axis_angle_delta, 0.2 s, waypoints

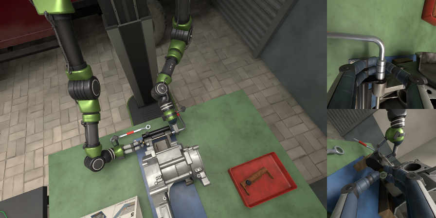R 476 -139 864, 0 100 1, 44 -1 90, 9, tips 0 -12 143, 12 13 146, -12 16 146. L 479 58 870, 48 12 -87, 88 -1 48, 15, tips 0 15 144, 12 -17 145, -12 -16 145. Base. Camera 721 -56 1682, -43 10 -90, 33 94 -5

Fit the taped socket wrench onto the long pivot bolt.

right position: 0.1 0.1 0.0; rotation: -0.11 -0.98 -0.13 0.2; gripper: 1.3; thumb: 0.0 -0.3 0.0; index: 0.0 0.2 0.0; middle: 0.0 0.3 0.0
left position: 0.0 0.0 0.1; rotation: 0.54 -0.35 -0.77 0.1; gripper: 1.8; thumb: 0.0 0.1 0.0; index: 0.0 -0.1 0.0; middle: 0.0 -0.1 0.0
base: 0.0 0.0 0.0
